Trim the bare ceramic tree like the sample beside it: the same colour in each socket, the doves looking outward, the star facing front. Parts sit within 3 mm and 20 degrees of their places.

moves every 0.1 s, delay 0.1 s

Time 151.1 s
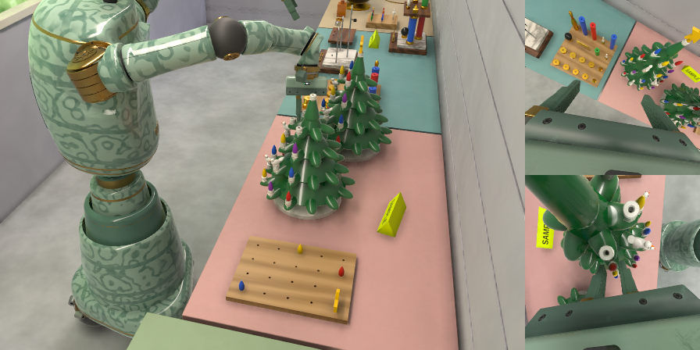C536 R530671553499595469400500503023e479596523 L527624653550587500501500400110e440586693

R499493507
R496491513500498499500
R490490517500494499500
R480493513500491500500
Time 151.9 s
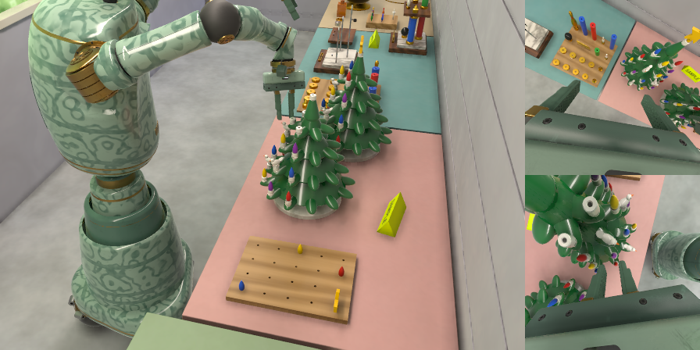C536 R511670556507595470402501480023e475583517 L527624653550587500501500400110e440586693

R459515466500486501500
R465516461500486501500e492488466
R472516456500486500500
R478516453500486500500
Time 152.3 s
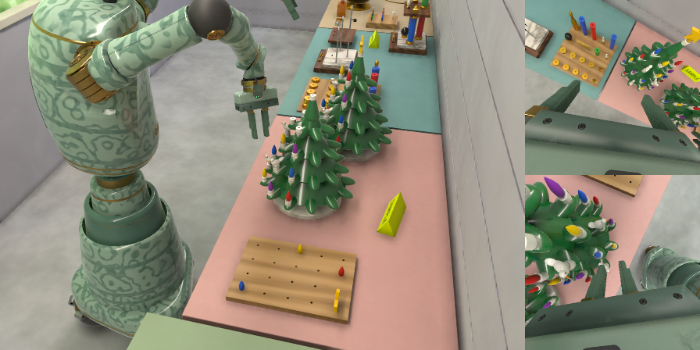C536 R496677539514595472409501459023e471578502 L527624653550587500501500400110e440586693

R484516451500486501500
R488515450500486501500e488521440
R491515451500486500500e482536428
R493515450500487500503e473545428
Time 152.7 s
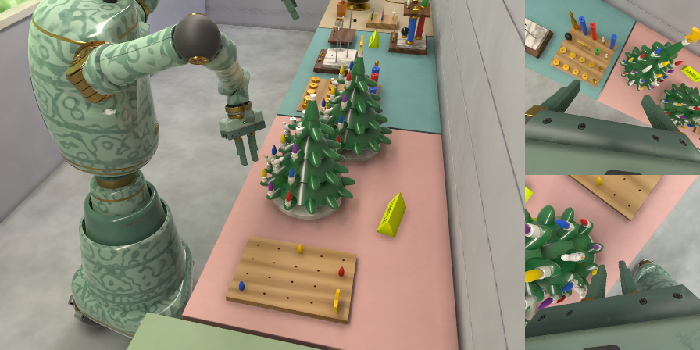C536 R490684517519595476420500440023e465587475 L527624653550587500501500400110e440586693

R495515449500487500500e461547430 Le501501500
R495514449500486499500e450547438
R496513448499486499500e442545447 Le498497500
R497514447499487499500e438541458
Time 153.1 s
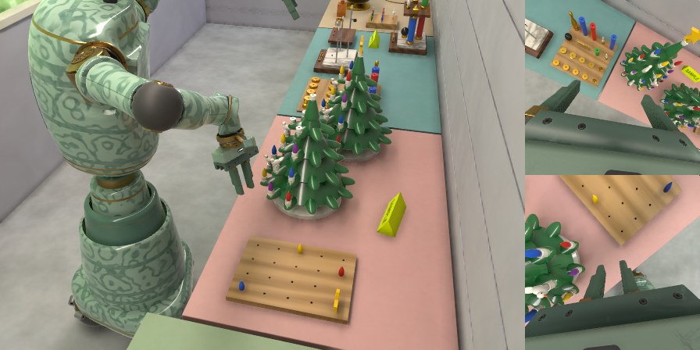C536 R488691495523595480435500424026e444607448 L527624653550587500501500400110e440586693

R497514447499487499500e438532469
R497513447499486499500e443520479
R498512447500486500500
R499512448500486500500
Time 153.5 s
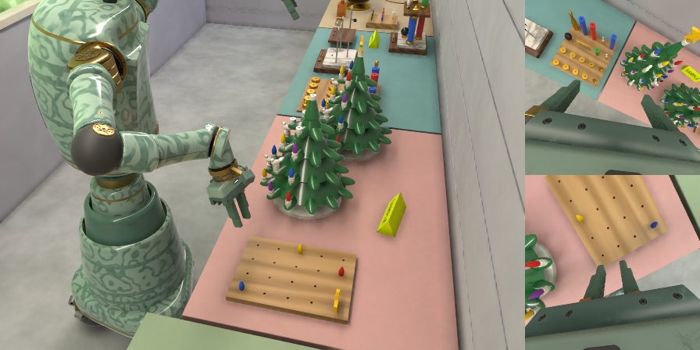C536 R487697471527595486452500413026e419617437 L527624652550587500501500400110e440586693

R499513448499486500500
R499514450499486500500
R499516455500487499500
R499516466500490499500
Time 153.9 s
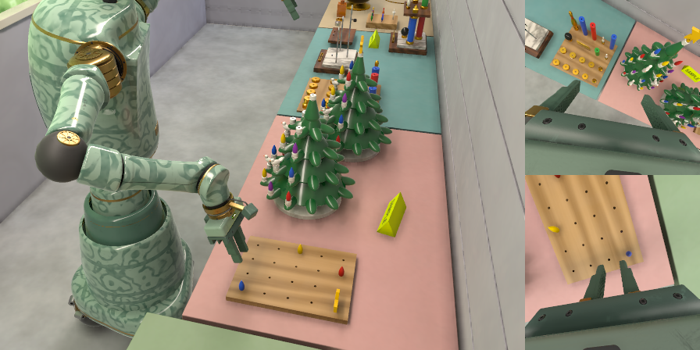C536 R486704449529595491470501405026e408618436 L527624652550587500501500400110e440586693

R499515482499494500500
R500511494
R500506499
hold
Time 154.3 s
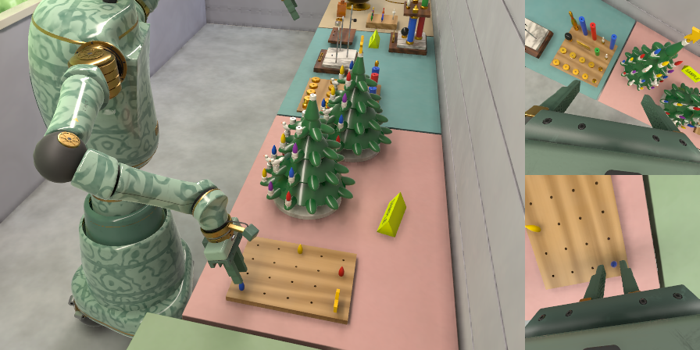C536 R486709444530595492475500403026e409618436 L527624652550587500501500400110e440586693

hold
hold
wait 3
R500503500
R500508500500500500497
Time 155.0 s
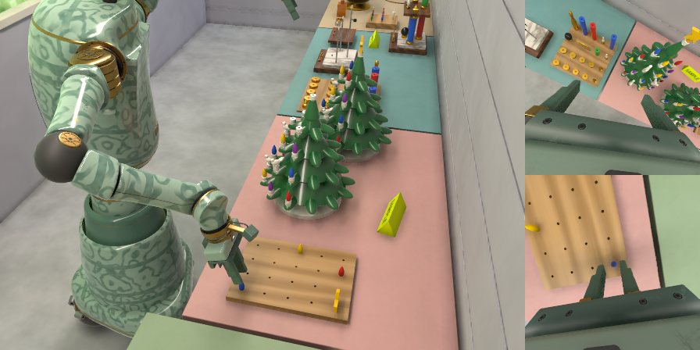C536 R486710444530595492475500403026e409618436 L527624652550587500501500400110e440586693

R499513499
R499516499
R499514500
R499509500
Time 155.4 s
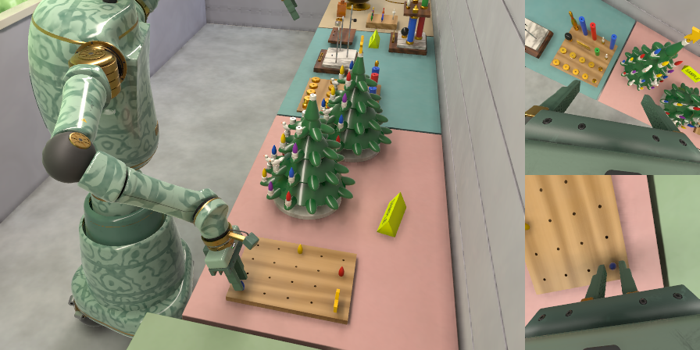C536 R486716444530595492476500403023e413619436 L527624652550587500501500400110e440586693

R500504500
hold
hold
R499499500500500500491
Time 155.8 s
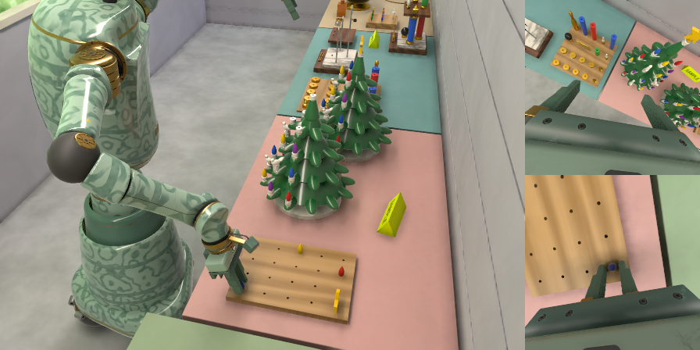C536 R486717444530595492475500403023e414619437 L527624652550587500501500400110e440586693

R499500500
hold
hold
R500500500500500500492
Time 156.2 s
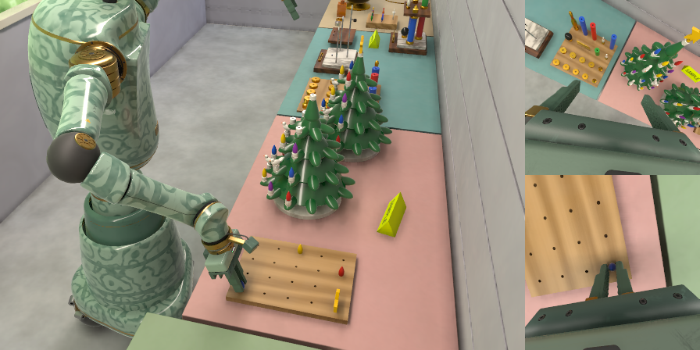C536 R486717444530595492475500403014e414619437 L527624652550587500501500400110e440586693

hold
R500499500
R500493500
R499486500500501500500
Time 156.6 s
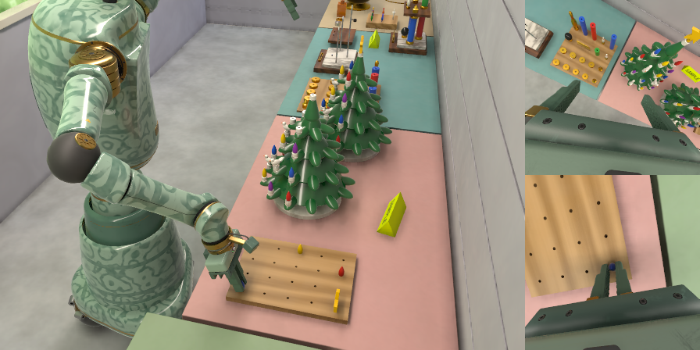C536 R486716444530595492475500403012e413619436 L527624652550587500501500400110e440586693

R499475503500503500500
R500467508500505500500
R500469521500506500500
R501474534500507500500
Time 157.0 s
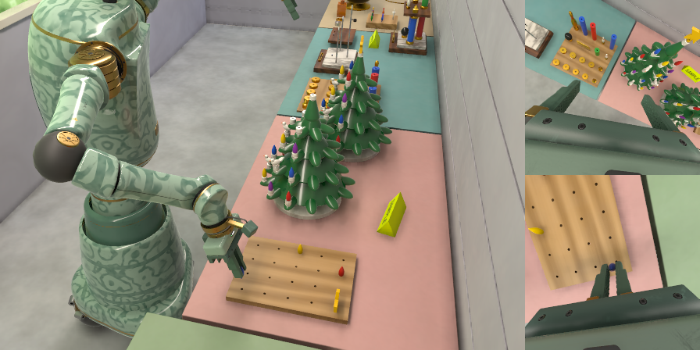C536 R486704449529595490469500405012e408618436 L527623652550587500501500400110e440586693

R502478542500508500500
R502480547500509500500
R502481548500509500500
R502481548501508500500
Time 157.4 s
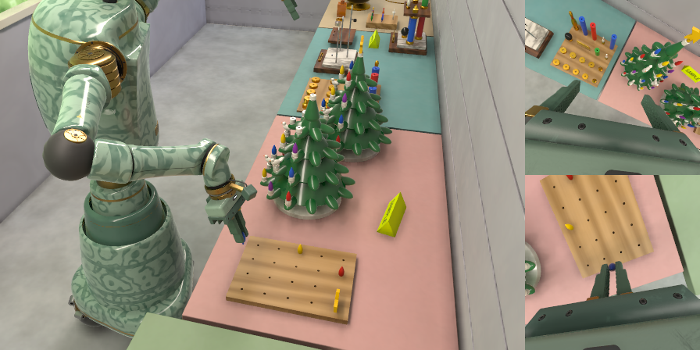C536 R487695468528595486457499410012e416617437 L527624652550587500501500400110e440586693

R503481548501508500500
R504481547500509501500
R505480546500509501500e546491516
R505480546501509500500e547486521
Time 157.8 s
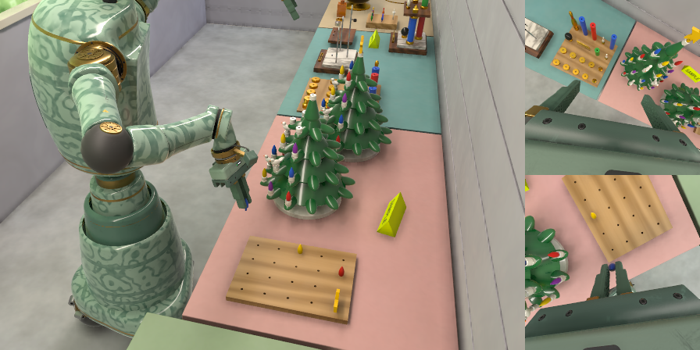C536 R489686489526595483446499416012e434615442 L527624652550587500501500400110e440586692

R506479546501509500500
R507479546500509500500
R508478546500508500500
R508478545501508500500
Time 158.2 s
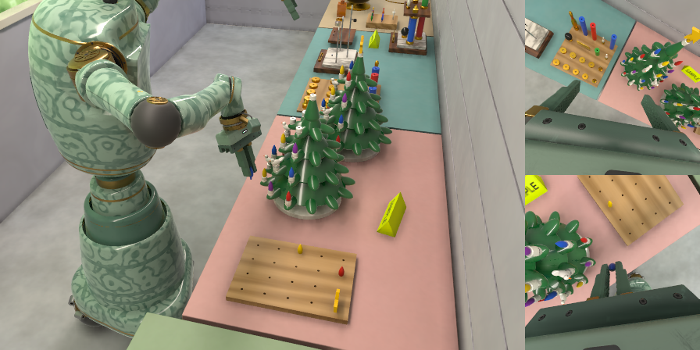C536 R493677510524595479435500424012e454607455 L527624652550587500501500400110e440586692

R510477544501509500500
R511476544500509500500
R513476544500508500500
R516476542500508500500
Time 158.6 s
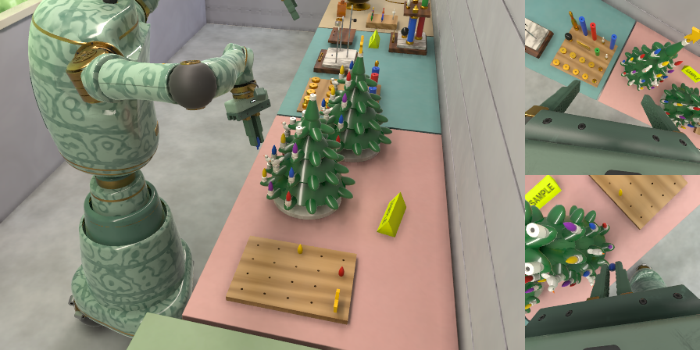C536 R498666530521595476426500433012e468597474 L527624652550587500501500400110e440586692

R521476539501509500500
R525476536501508500500
R531477532500508500500
R536478528500508499500
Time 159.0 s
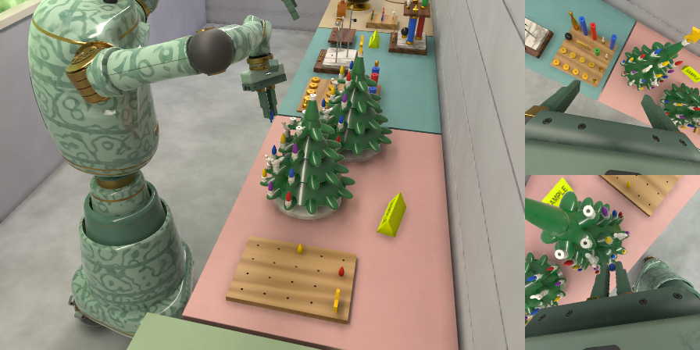C536 R509656546516595474417499444012e474589494 L527624652550587500501500400110e440586692

R538480521501508499500
R537483513501507499500
R530492499500507499500
R522500488500506499500
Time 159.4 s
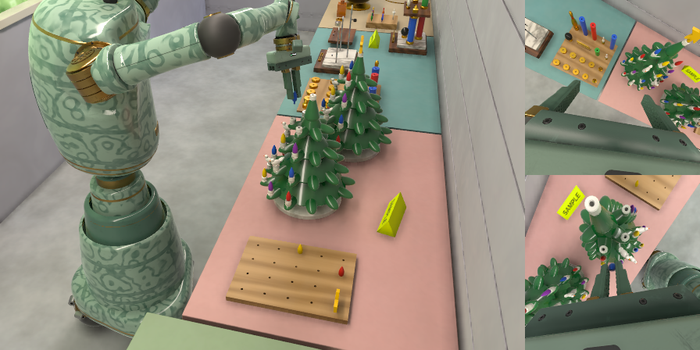C536 R524649552514595473411499454012e477589507 L527624653550587500501500400110e440586692

R513504484
R506504486e502509491
R502502492e502507494
R501501496e500501497
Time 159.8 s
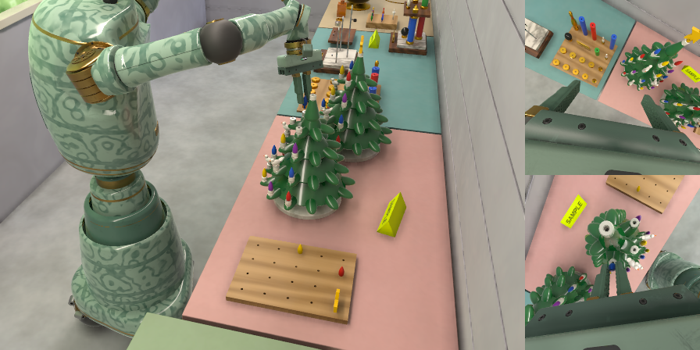C536 R528651546513595472410500456012e477592504 L527624652550587500501500400110e440586693

R500500499e500498501
Re500499501
hold
hold
hold
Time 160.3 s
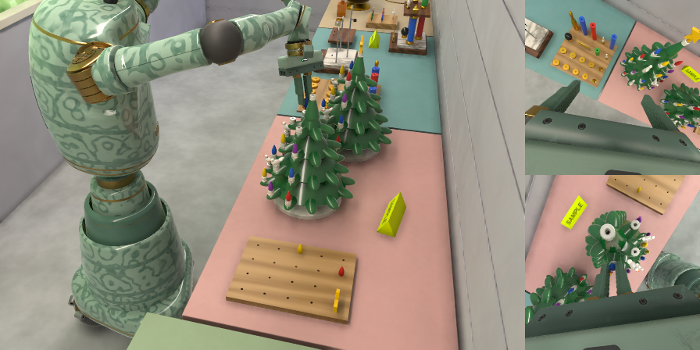C536 R529651546514595472410500456012e477591504 L527624653550587500501500400110e440586693

hold
R499500500
R499502501500501500500
R499503501
R499504499
R500505499
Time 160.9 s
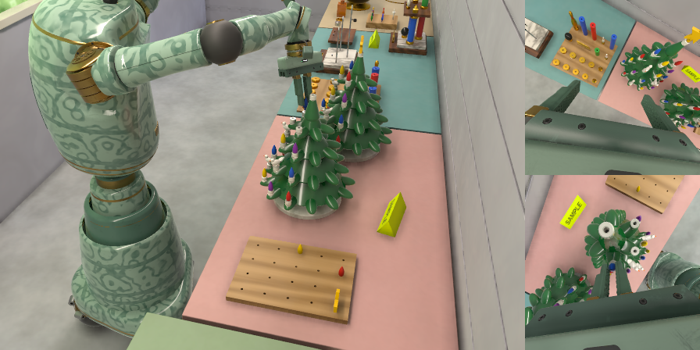C536 R528652547513595472410500457012e477592504 L527624653550587500501500400110e440586693

R500505499
R500505500
R499505500
R499503500
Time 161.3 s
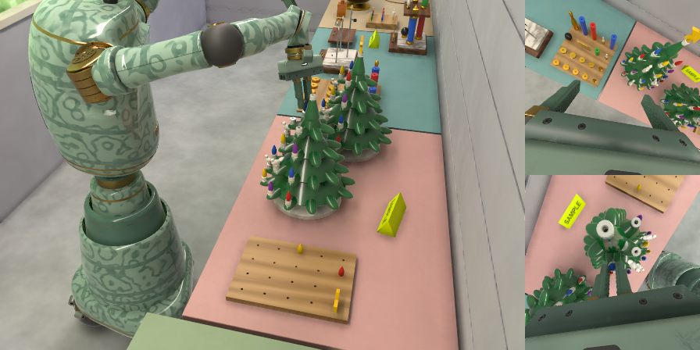C536 R529655546513595472410500457012e478593504 L527624653550587500501500400110e440586693

hold
hold
R499500500500500500511
hold
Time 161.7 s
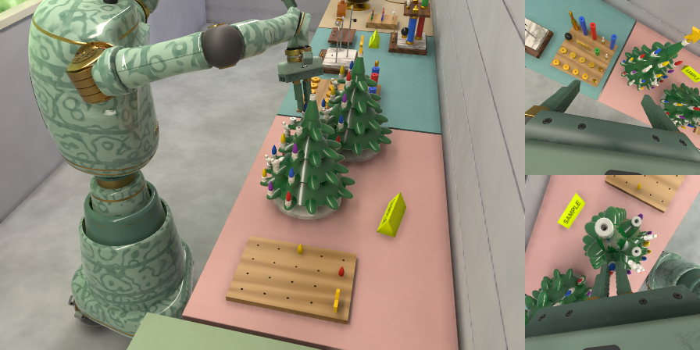C536 R528655546513595472410500457013e478593504 L527624653550587500501500400110e440586693

hold
hold
R499498501
R498495505
R494492510500499500500
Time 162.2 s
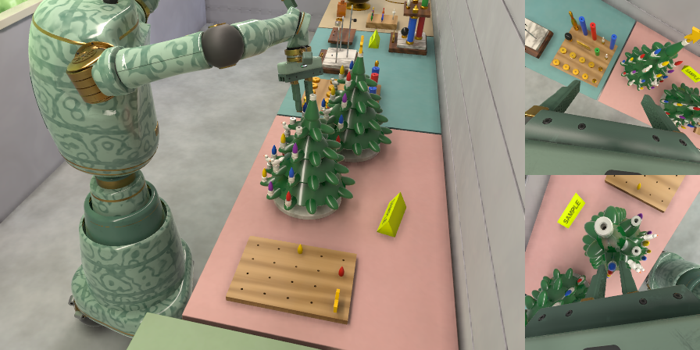C536 R528655547513595472410500457023e478593505 L527624652550587500501500400110e440586693

R488490514500497500500
R480492513500495500500
R469502503500493500500
R462512491500492500500e496500473
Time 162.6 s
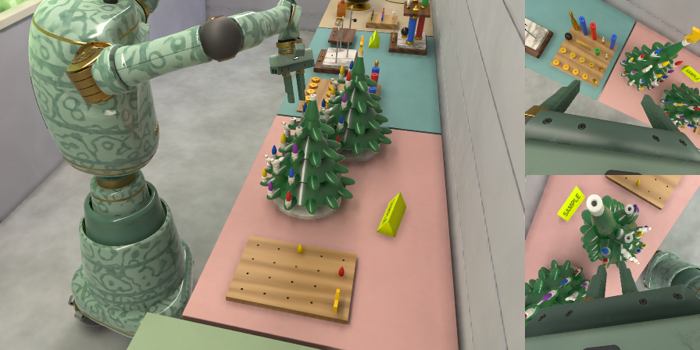C536 R520653552516595473413500450023e476589503 L527624653550587500501500400110e440586693

R460519481500492500500
R461523474500492500500
R465524467500491501500
R471525462500491501500
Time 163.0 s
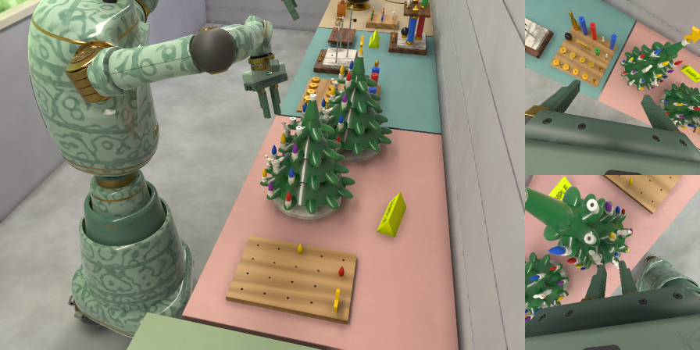C536 R503662541519595475421500439023e473592487 L527624653550587500501500400110e440586693

R480526458500492501500
R488527456500492501503
R496526456500491500500
R502526455500491500500
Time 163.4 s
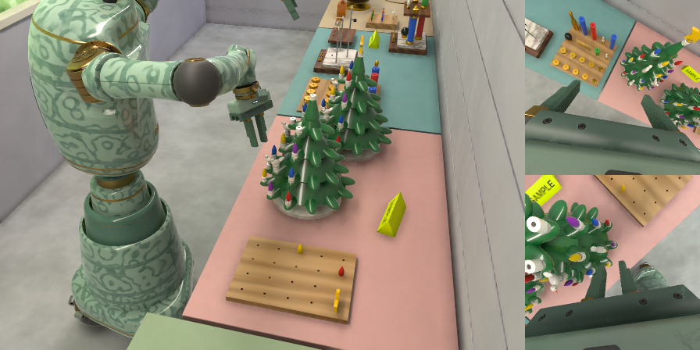C536 R498674522522595479429500429026e465602467 L527624652550587500501500400110e440586693

R509526456500492500500
R515526457499492500500
R519525459499492500500
R522524460500491500500
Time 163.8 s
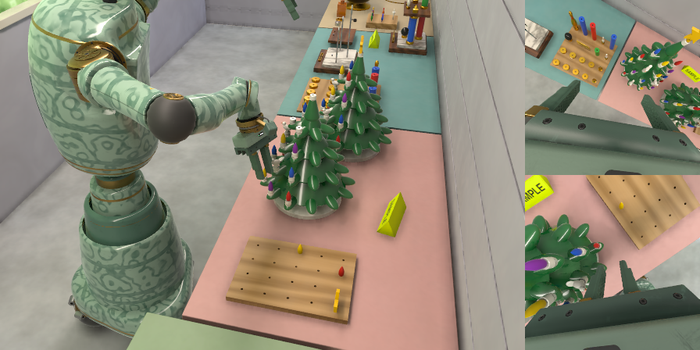C536 R503686503524595481439500421026e454612454 L527624652550587500501500400110e440586693

R524524461500491499500
R525524461500491499500
R526524462500491500500
R526524463500492499500
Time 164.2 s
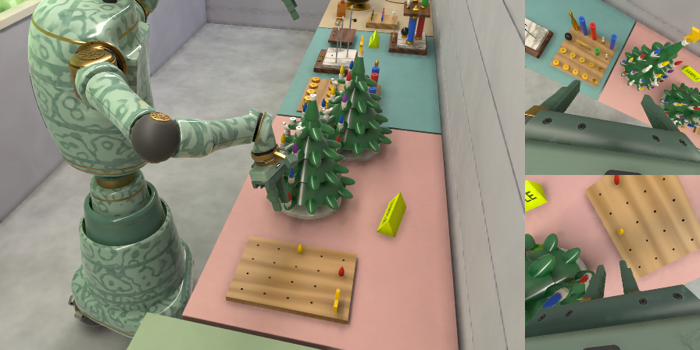C536 R514697486526595485451499413026e448618450 L527624652550587500501500400110e440586693

R524524467500493499500
R519524473500494499500
R511519485500496499500
R505513495
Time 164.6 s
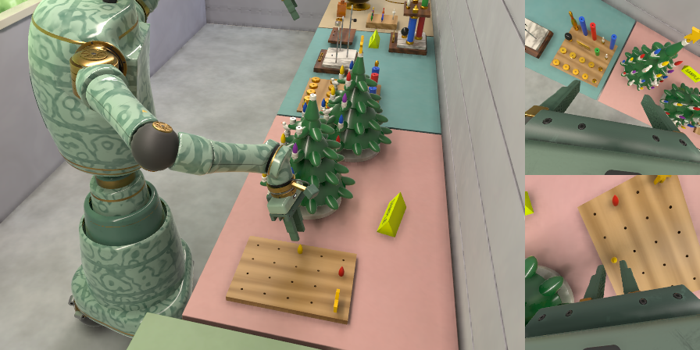C536 R522707473528595487459499409026e448623450 L527624652550587500501500400110e440586693

R502506501
R501502501
hold
hold
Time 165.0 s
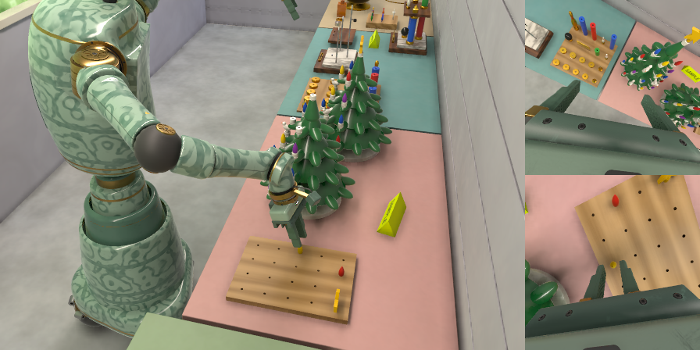C536 R522709473528595487459500409026e449624451 L527624652550587500501500400110e440586693

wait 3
R499503500
R499508500500500500497
R499514500
R499516500
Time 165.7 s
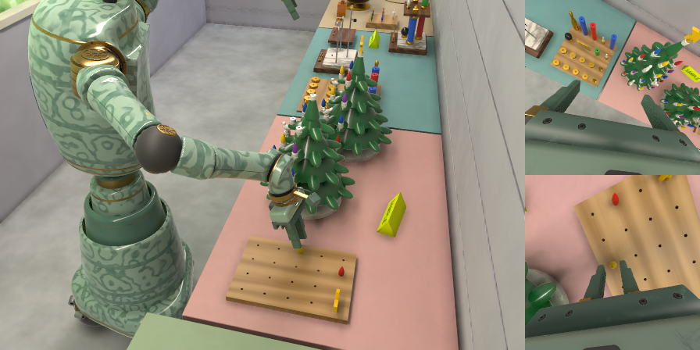C536 R522712473528595487459500409023e449626452 L527624652550587500501500400110e440586693

R500513500
R499509500
R499504500
hold
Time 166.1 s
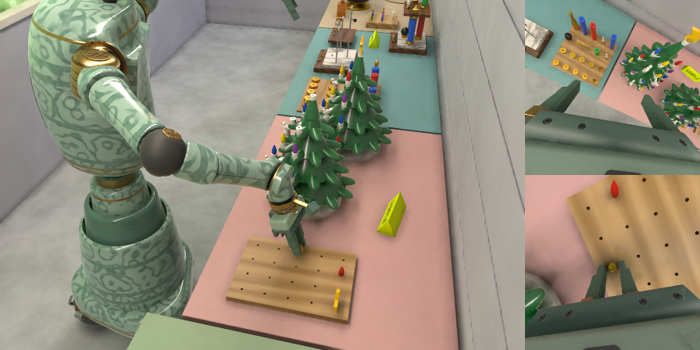C536 R522717473528595487459500409023e450628453 L527624652550587500501500400110e440586693

hold
R500500501500500500491
hold
R500500500
hold
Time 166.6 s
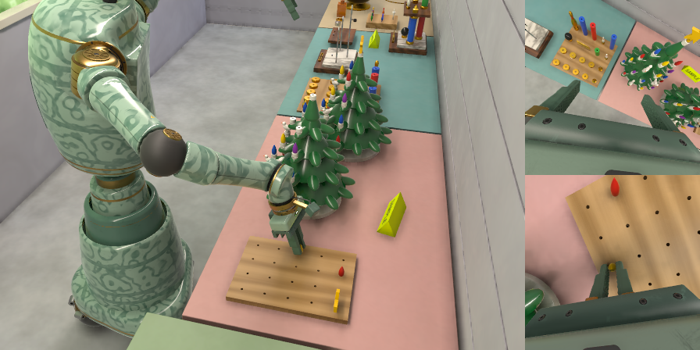C536 R522717474528595487459500409014e450628453 L527624652550587500501500400110e440586693

R499500500500500500492
hold
hold
hold
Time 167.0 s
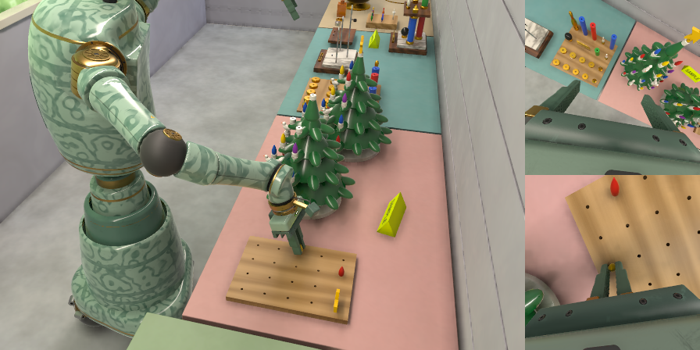C536 R522717474528595487459500409012e450628453 L527624652550587500501500400110e440586693

R500496500
R499491500
R499480501
R498469503500499500500
R493463511500498500500e493482492
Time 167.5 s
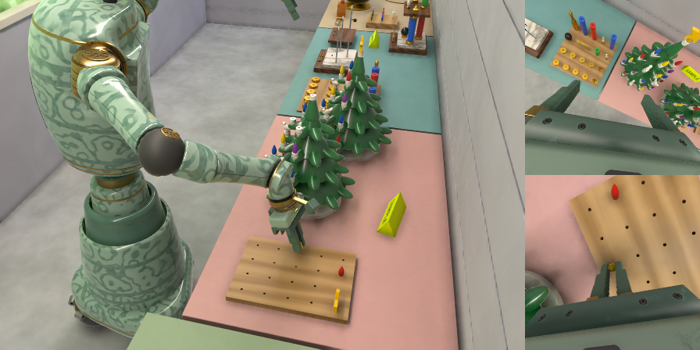C536 R522711474528595487459500409012e448624451 L527624652550587500501500400110e440586693

R487463522500498500500
R483465530500498501500
R481467534500497501500
R481469535
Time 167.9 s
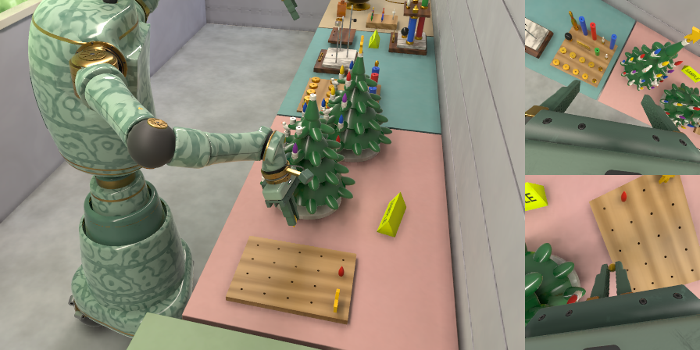C536 R516696484529595488462500408012e446618449 L527624652550587500501500400110e440586693

R481469536500498500500
R481468536500497500500
R482467536500497501500
R484467535500498501500
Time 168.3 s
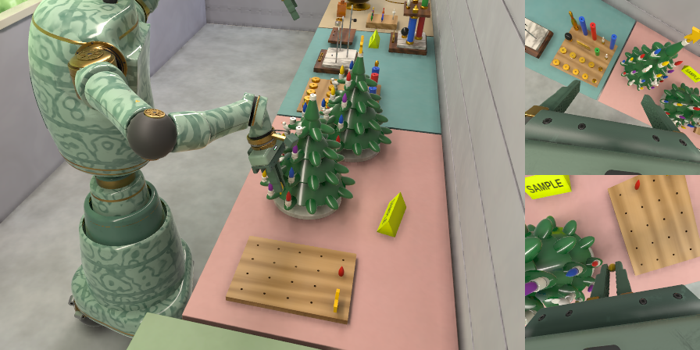C536 R508682500530595489466500406012e449613450 L527624652550587500501500400110e440586692

R486467536500498500500e516479514
R490467537500497500500
R495466538500497501500
R501467538500497501500
